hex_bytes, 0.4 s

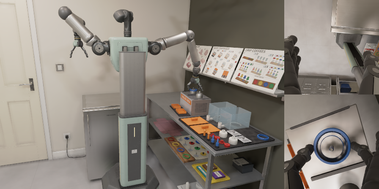R 551 510 2049, 3 93 37, 100 1 -10, 73, tips 0 -46 145, 23 89 140, 0 45 147, -23 90 139. L -598 163 1910, 0 100 0, 96 0 28, 126, tips 0 76 145, 23 -74 147, 0 -74 147, -23 -74 147. Base. Camera 728, 0 27 96, 100 -1 0

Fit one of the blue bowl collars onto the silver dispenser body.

84C5954B58008008006718007CA80280087A7AD80084B8028008217E47FF7FA802800800800000800800800800800800800800800800800800800800800
